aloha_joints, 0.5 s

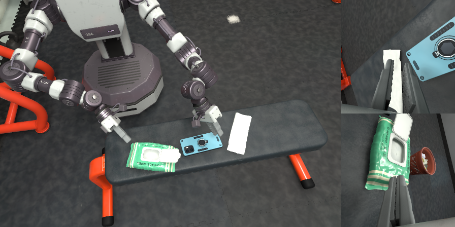R joints 84 19 -97 90 -28 -29 35, 674 79 466, 64 51 -58, 64 7 77, 0. L joints 53 32 -11 70 -64 -78 6, 711 443 464, 53 38 -76, -58 -49 -65, 17. Torso joints 221. Camera 1094 235 1301, -53 3 -85, 16 98 -7
[0.933, 0.550, -0.199, 1.215, -1.111, -1.361, 0.113, 0.16, 1.468, 0.327, -1.692, 1.564, -0.493, -0.510, 0.609, 0.00, 0.221]

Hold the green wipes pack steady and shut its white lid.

[0.810, 0.590, -0.134, 1.403, -1.202, -1.089, -0.004, 0.10, 1.468, 0.327, -1.692, 1.564, -0.494, -0.510, 0.610, 0.00, 0.221]
